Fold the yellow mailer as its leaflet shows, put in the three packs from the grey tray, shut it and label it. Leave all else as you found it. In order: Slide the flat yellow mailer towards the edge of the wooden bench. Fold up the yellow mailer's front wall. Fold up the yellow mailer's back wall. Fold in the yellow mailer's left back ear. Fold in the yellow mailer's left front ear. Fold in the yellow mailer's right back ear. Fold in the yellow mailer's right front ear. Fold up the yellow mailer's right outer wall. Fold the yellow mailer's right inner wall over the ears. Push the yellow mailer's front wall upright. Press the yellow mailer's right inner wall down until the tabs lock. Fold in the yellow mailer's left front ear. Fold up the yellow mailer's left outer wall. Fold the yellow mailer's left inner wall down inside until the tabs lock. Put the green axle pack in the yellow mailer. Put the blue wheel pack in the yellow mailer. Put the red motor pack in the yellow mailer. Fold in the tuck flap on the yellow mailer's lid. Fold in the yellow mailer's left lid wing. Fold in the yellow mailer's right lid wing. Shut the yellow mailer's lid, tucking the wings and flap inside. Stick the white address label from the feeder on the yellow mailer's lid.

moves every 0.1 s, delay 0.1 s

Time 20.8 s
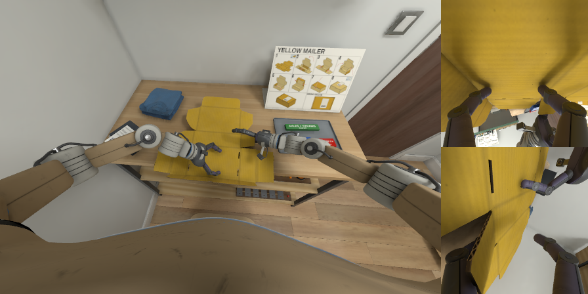C558 R520634351417533545456412481070t500455646i500542646e600583273 L497645323564576508506484598082t500549646i500451647e406583290 E505557

Rt500503500 L499514501485499504500
R500496499502499501500t500505500 L499515500485499504500i500498501
R501496496510494502500t500508500 L499514498490499503500t500500501i500499501
R503496492518489503500t500510499 Lt500496501i500508500
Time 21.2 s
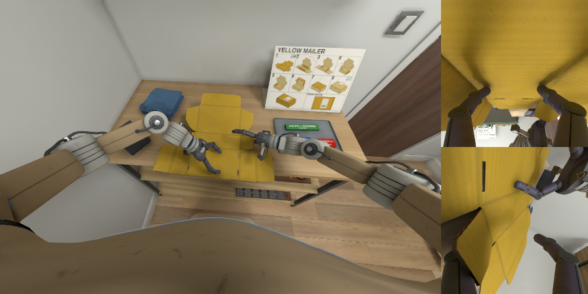C558 R521634350415529544458413476075t500451646i500542646e599583273 L498646324562578495507501600082t500547645i500449647e413580295 E505557

R503497490522485502500t500511499 L498512495498500502500t500490500i500518499
R503497489522484501500t500512499 Lt500483499i500528497
R501498490521484497500t500512499
R499498489520484493500t500512499 Lt500489500i500518499
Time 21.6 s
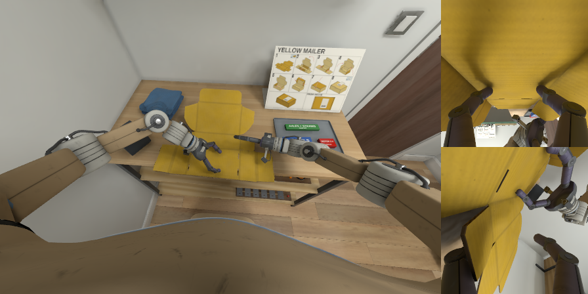C558 R522634345407517531467425443071t500455646i500542646e595583276 L498646325563578496506501600065t500545645i500463646e413580295 E505557

R497498488519484488500t500511499 Lt500494501i500503501
R495498488517484485500t500511499 Lt500498501i500494501
R494499488517486483500t500510500 Lt500499501i500491502
R493500487517488482500 Lt500501501i500489502
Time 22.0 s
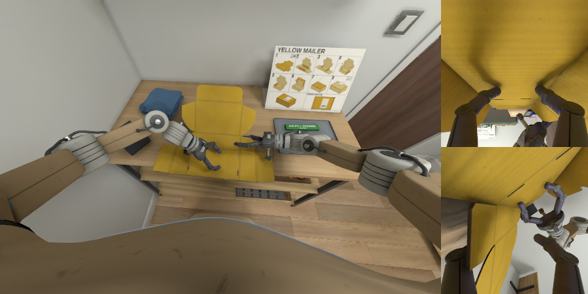C558 R520634341406529517470449420067t500458646i500542646e596576281 L498646325562578496506500600059t500544645i500469645e412581294 E505557

R493501486517491480500 Lt500502501i500487502
R494502486516494479500
R493503486516496478500t500506500 Lt500503501i500486502
R493503487517498479500 Li500485502
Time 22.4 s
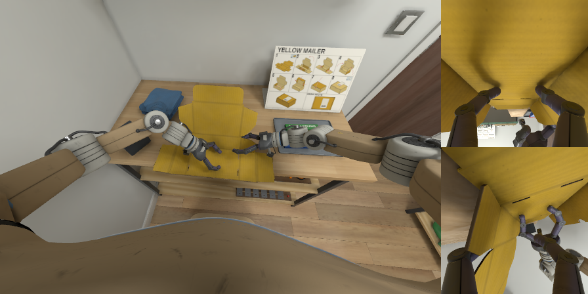C558 R519635338415550518467479408065t500460646i500542646e603567283 L497646325562578496506500600060t500545646i500468645e412581294 E505557

R493504487518500478500t500505500e507484504
R493504487517502479500t500504500e502487505
R494504487517503479500 Lt500503500
R494505488516503480500t500503500 Li500486501
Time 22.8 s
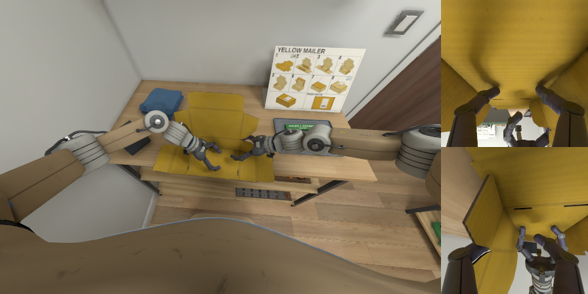C558 R517638334433566534464512407065t500461646i500542646e605561285 L497646325562578496506500600062t500545646i500467645e412581294 E505557

R494510491511501486500t500502500
R493514495505500494500t500501500 Lt500503501
R493516496
R496514496t500502500
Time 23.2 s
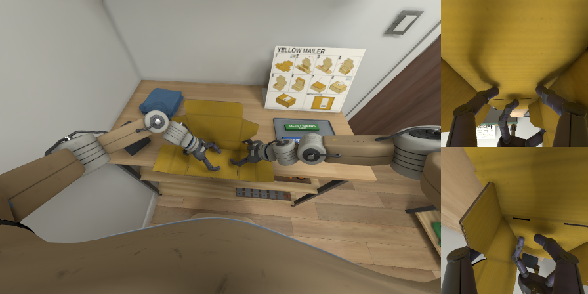C558 R516643333441569542464525410067t500458646i500542646e602565285 L497646325562578496506500600065t500546645i500464645e412581295 E505557

R499509496
R501507496
Ri500501501
hold
Ri500502501 L498507494
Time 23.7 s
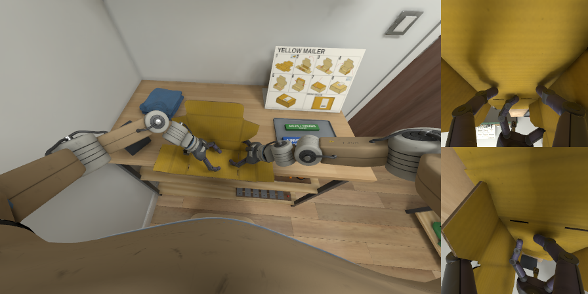C558 R516644333441569542465525410067t500457646i500541646e601565286 L498646325562578496506500600065t500546645i500464645e413581295 E505557

L495488491496499501500
Ri500502502 L488466489496498500500
Ri500503502 L474452491497496498500t500501500i500495500
L459457493498494498500
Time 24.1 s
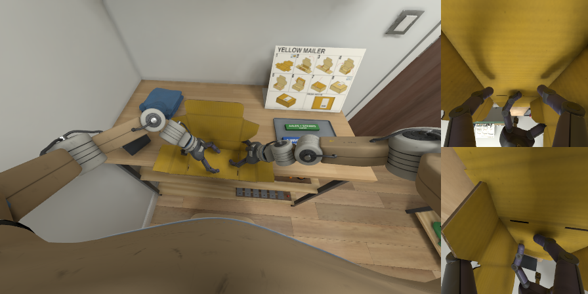C558 R516644333441569541465524409067t500457646i500541646e601565285 L494638322562578495504503600078t500548646i500454646e405578293 E505557

L447470497498493497500
L442480501497493496500
L438486503497493496500
Ri500504501 L440488506498493496500
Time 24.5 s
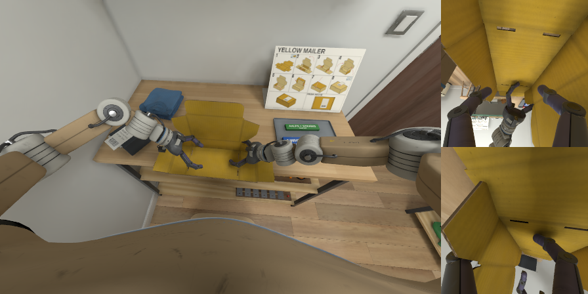C558 R516644333441569541465524409067t500457646i500541646e602565285 L473627322566575500494506600081t500549646i500452646e385572285 E505557

L442493513498492495500
Ri500505501 L448498523498490495500
L470501536498490495500
L494503544498490495500
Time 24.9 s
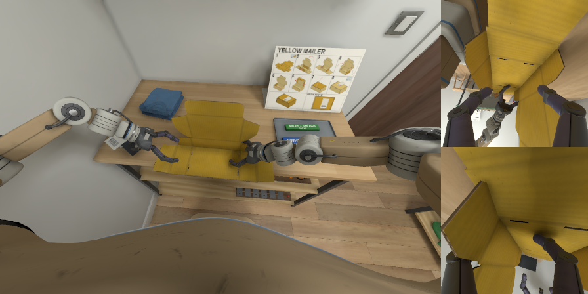C558 R516644333441569541465524409067t500457646i500541646e602565285 L451625329570571506482509598081t500549646i500452646e377567279 E505557

Ri500506501 L511512536498492496500
Ri500506502 L518522519499494498500
Ri500506502 L521532504
L522535497500498500500
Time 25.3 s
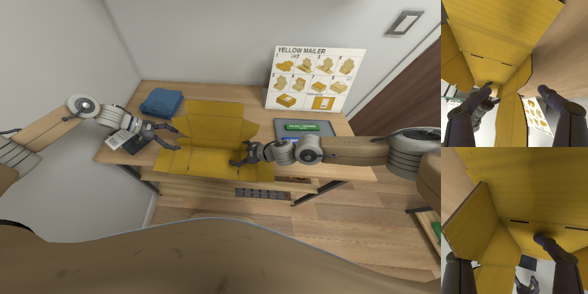C558 R516644333441569541465524409067t500458646i500541646e602565285 L455631342573567511473513595081t500549646i500452646e385572284 E505557

L515523496
Ri500507501 L507509497
hold
Ri500508501
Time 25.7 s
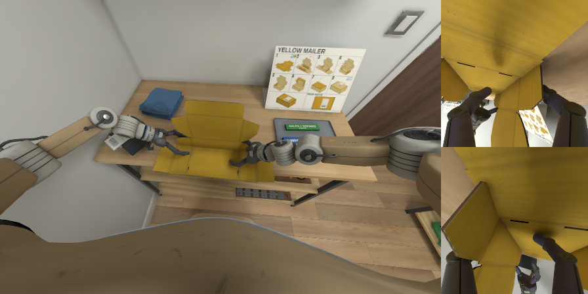C558 R516644333441569541465524409066t500458646i500541647e602565285 L460639341573567512472513595081t500549646i500452646e388576285 E505557

L499498497t500493500i500506500
L495498486t500487500i500512500
Ri500508501 L492498474500500501500i500512500
Ri500508501 L497498468500500502500t500489500i500512500
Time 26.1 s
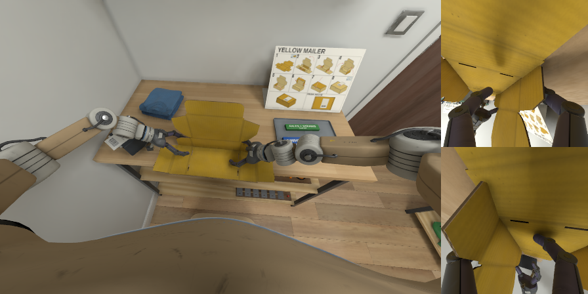C558 R516644333440569541465524409067t500458646i500541647e602565285 L458639338573567512472513595066t500541646i500459646e384576280 E505557

Ri500508501 L506498469500501503500t500498500i500504500
Rt500502500 L517498474500503504500t500488498i500517497
L525498480500504505500t500476493i500533489
L530499489501505506500t500470491i500538485
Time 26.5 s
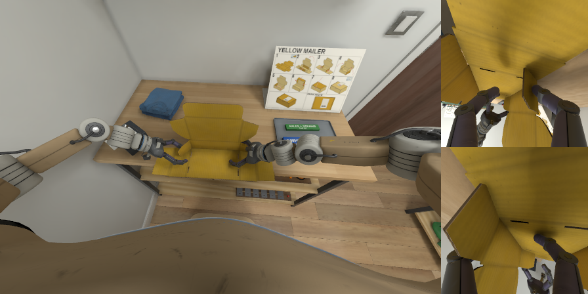C558 R516643333440569541466524409067t500459646i500542647e602565285 L462639327570571511473511596047t500535646i500472645e383577277 E505557

Rt500501500 L532499498502506507500t500472490i500532486
L530500508502507507500t500514505i500478508
L520500513502505505500t500521508i500471512
L488500506501499500500
